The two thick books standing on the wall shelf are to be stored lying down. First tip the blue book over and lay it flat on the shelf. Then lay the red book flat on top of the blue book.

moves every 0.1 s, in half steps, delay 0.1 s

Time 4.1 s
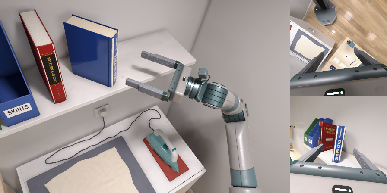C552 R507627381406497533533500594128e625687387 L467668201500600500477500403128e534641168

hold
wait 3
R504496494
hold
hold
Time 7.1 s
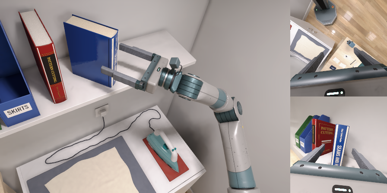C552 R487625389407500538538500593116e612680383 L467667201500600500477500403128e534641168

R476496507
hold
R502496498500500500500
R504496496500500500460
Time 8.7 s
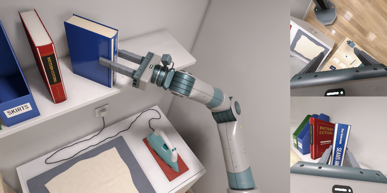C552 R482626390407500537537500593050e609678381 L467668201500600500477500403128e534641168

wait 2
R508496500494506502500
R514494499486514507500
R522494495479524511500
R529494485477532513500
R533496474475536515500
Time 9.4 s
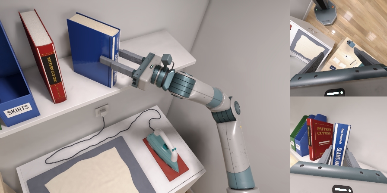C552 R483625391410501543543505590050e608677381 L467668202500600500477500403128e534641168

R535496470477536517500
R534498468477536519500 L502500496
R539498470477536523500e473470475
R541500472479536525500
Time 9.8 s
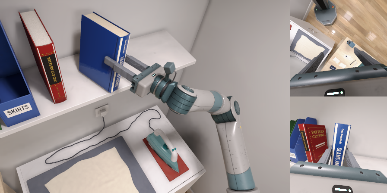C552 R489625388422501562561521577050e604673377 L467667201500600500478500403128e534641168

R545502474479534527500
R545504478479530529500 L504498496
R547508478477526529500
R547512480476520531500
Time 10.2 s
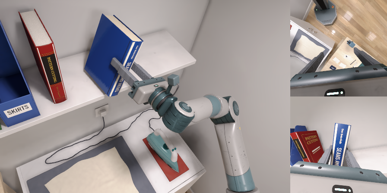C552 R496626385437499578571540558050e600668373 L467668202500600500477500403128e534641168

R549514482476516533500
R548518490476510535500
R546520504478508535500
R543524514480504537500
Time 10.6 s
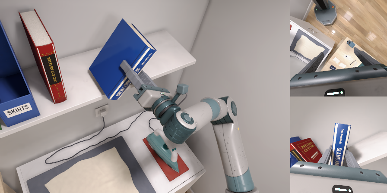C552 R504628383446501584566562542050e598669373 L467667201500600500478500403128e534641168

R539528518480502537500e521532525
R537530516480500537500 L504500498
R535530514482500535500
R533532512482502535500
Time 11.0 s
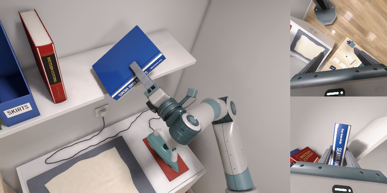C552 R510634387447501585549582530050e602674377 L467667202500600500477500403128e534641168

R531534513482502535500
R529538511480502535500
R527540511480500535500
R522542509480502535500
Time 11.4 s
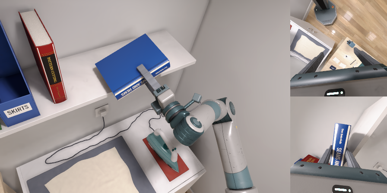C552 R515641389447500585528594517050e605682382 L467668201500600500477500403128e534641168

R520542507480502533500
R516536505483502529500
R514530503487502523500
hold
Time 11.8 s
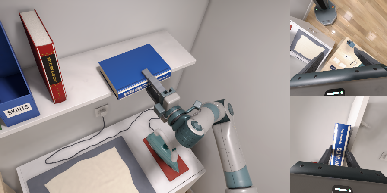C552 R518649391447500585506600503050e607689385 L467667201500600500477500403128e534641168

R508506498498502504500
hold
hold
R504500498
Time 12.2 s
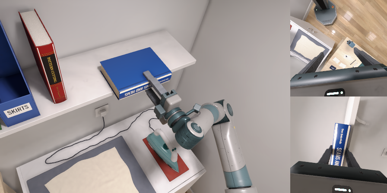C552 R518651392447499585500600501050e608691386 L467668201500600500477500403128e534641168

hold
R504496498500500500500
hold
hold
hold
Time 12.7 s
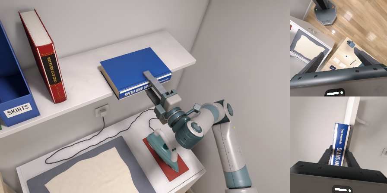C552 R518651392447500585500600500050e608691386 L467668201500600500477500403128e534641168

hold
hold
hold
hold
R504496496500500500526
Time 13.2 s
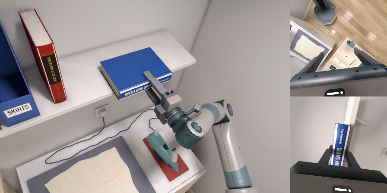C552 R519651392447500585500600500050e608691386 L467668201500600500477500403128e534641168

hold
hold
hold
R504500492
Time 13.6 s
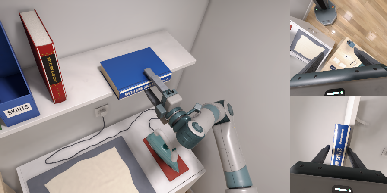C552 R519650392447500585500600500076e608691386 L467667201500600500477500403128e534641168

R513500477500502500500
R526500457
R537492436502502500500
R539478428
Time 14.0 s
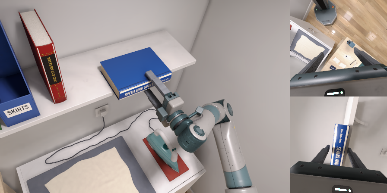C552 R521651388447500585500600500076e608690386 L467668201500600500478500403128e534641168

R521452439e473454475
R498434464e471450471
R478438497e477464479
R467458526e486488491
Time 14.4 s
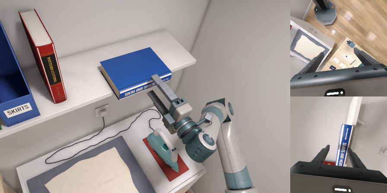C552 R524643379448499585500600501076e604684383 L467667201500600500477500403128e534641168

R466480546e494506500
R467492554e498516506
R467496558e500518508
R465498560e500518508
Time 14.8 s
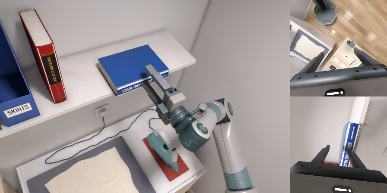C552 R518640386448500585501600500076e603682382 L467667201500600500477500403128e534641168

R465498560
R470500552
R480502537
hold
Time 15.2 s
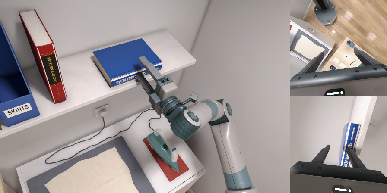C552 R512639395448500585500600500076e603685383 L467667201500600500477500403128e534641168

R496500508
hold
hold
R502496496
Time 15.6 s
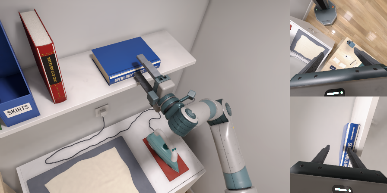C552 R511640397448500585500600500076e603686383 L467668201500600500477500403128e534641168

R505492480
R508484458
R506474424504500494500
R497464398509500486500e458444460
R469462393520500467500e453424446
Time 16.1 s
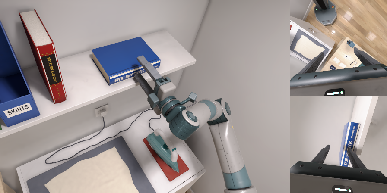C552 R512638392448500585501600501076e601683382 L467668202500600500477500403128e534641168

R437464403532500450500e461404432
R416470420539500438500e470390419
R408472430543500434500e472394413
R409472434543500432500e460412412
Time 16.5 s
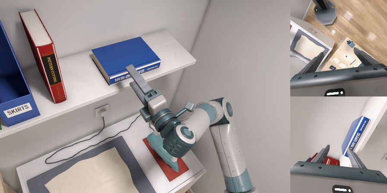C552 R503632375448500585525595516076e594668371 L467667201500600500478500403128e534641168

R407470435543498432500e444432411
R405472433543498432500e435444409
R402474431543498432500
R402472431543498432500
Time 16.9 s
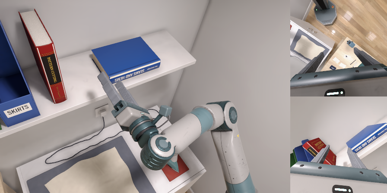C552 R487628365448500585560571537076e587654356 L467667201500600500477500403128e534641168

R405472433543498432500
R407474435541498436500
R413476438539498438500
R427480448532498448500
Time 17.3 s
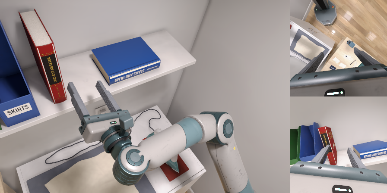C552 R470623354448500585581532550076e575648339 L467668201500600500477500403128e534641168

R444484461526498461500
R469490478515498477500
R488494491507498490500
hold
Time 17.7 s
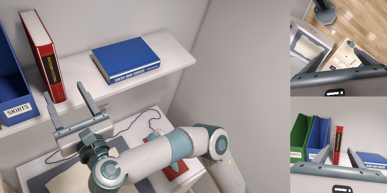C552 R459621346447500585585501553076e567646327 L467668201500600500477500403128e534641168

hold
hold
hold
hold
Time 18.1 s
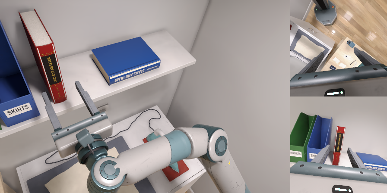C552 R459620346447500585585500553076e567646326 L467667201500600500477500403128e534641168

hold
R504500502
hold
hold
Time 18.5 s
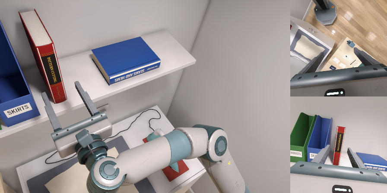C552 R458621346447500585585500553076e567646326 L467668201500600500477500403128e534641168

hold
hold
R495498514
R483498531
R472498549
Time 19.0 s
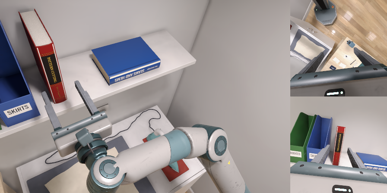C552 R458621347447500585585500553076e567646327 L467668201500600500477500403128e534641168

R465498560
R461498566
R461498568500498500500
R461498568
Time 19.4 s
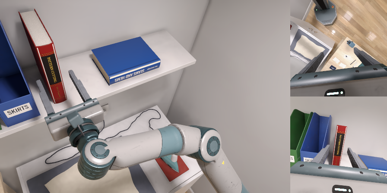C552 R451621358447500585585500553076e564650327 L467668201500600500477500403128e534641168

R463496566
R467498560
R474498549
R485498531
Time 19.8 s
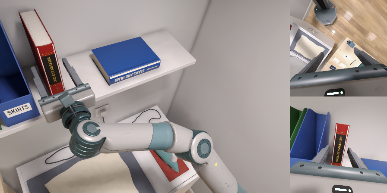C552 R444621369446501584584500554076e558654327 L467667201500600500477500403128e534641168

R495496512
hold
R504496498500500500460
R504498498500500500460
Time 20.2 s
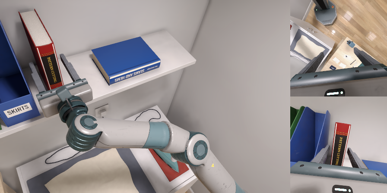C552 R443621372446500584584500554076e556656326 L467668201500600500477500403128e534641168

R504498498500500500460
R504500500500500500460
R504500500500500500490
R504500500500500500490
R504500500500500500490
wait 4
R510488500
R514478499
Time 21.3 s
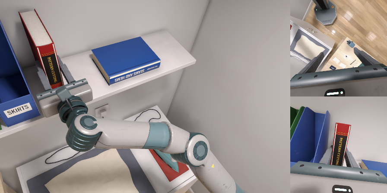C552 R443621372446500584584500554045e556656326 L467668201500600500477500403128e534641168

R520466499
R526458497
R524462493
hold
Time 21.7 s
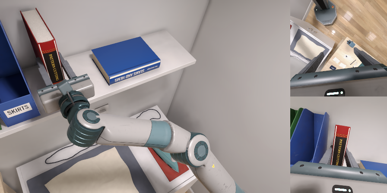C552 R445616372446502584584500554046e557654324 L466668202500600500477500403128e534641168

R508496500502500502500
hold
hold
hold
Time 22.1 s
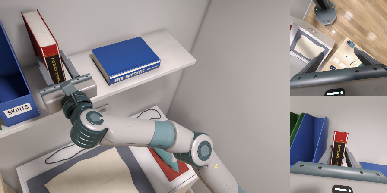C552 R446615371446500584584500554049e558654325 L467668201500600500478500403128e534641167

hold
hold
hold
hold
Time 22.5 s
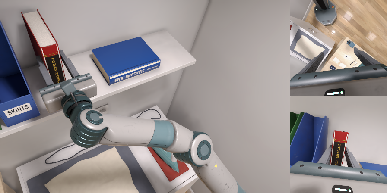C552 R446615372446500584584500554051e558654325 L467668201500600500477500403128e534641167

R504498500500500500460
R504498500500500500516
hold
hold
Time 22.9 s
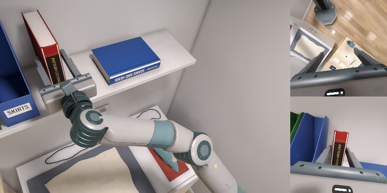C552 R445615372446500584584500554061e558654325 L467668201500600500478500403128e534641168

hold
R504504498
R504514498
R502524500
